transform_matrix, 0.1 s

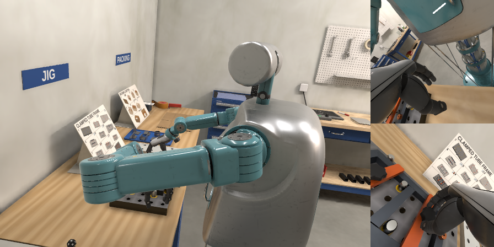R 545 -369 103, 2 0 -100, 97 26 2, 33, tips 15 22 124, 24 70 125, 6 70 125. L 318 62 163, 0 -1 -100, 55 83 0, 54, tips 16 -12 125, 24 -80 125, 6 -81 125. Base. Camera -39 835 733, 33 -89 -30, -92 -37 10
right matrix: -0.257 0.966 0.023 0.545 0.966 0.257 0.004 -0.369 -0.002 0.023 -1.000 0.103; gripper: 0.033; thumb: 0.015 0.022 0.124; index: 0.024 0.070 0.125; middle: 0.006 0.070 0.125
left matrix: -0.833 0.553 0.001 0.318 0.553 0.833 -0.006 0.062 -0.004 -0.004 -1.000 0.163; gripper: 0.054; thumb: 0.016 -0.012 0.125; index: 0.024 -0.080 0.125; middle: 0.006 -0.081 0.125
base: 0.000 0.000 0.000

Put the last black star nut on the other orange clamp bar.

right matrix: -0.193 0.981 0.019 0.545 0.981 0.193 0.004 -0.369 0.000 0.020 -1.000 0.102; gripper: 0.018; thumb: 0.016 0.033 0.122; index: 0.023 0.064 0.124; middle: 0.006 0.065 0.123
left matrix: -0.833 0.553 0.001 0.319 0.553 0.833 -0.006 0.062 -0.004 -0.004 -1.000 0.163; index: 0.024 -0.081 0.125
